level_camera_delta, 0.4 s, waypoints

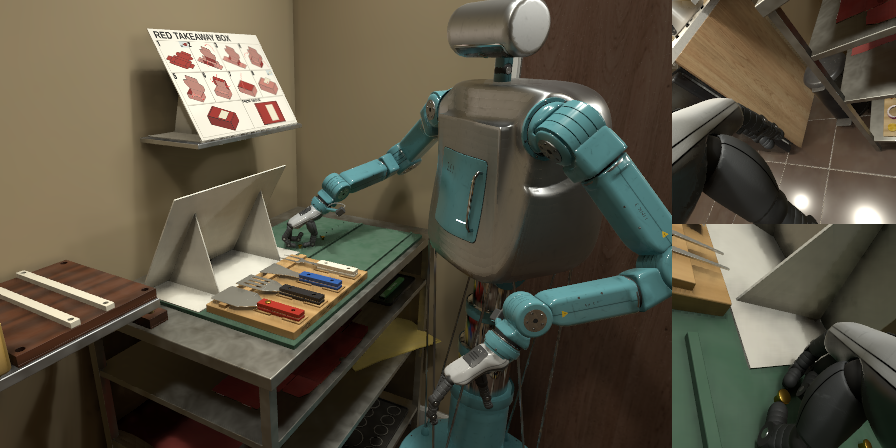R -112 562 1403, -8 100 -1, -98 -8 -19, 9, tips 17 30 106, 18 64 108, 6 43 74. L 237 628 759, 0 100 0, 96 0 26, 96, tips 15 12 123, 21 -106 124, 4 -106 125. Base. Camera 1432, 0 32 95, 100 0 0

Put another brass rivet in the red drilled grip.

R500500500500500500494t500500500i500492500m500500500 B500500500
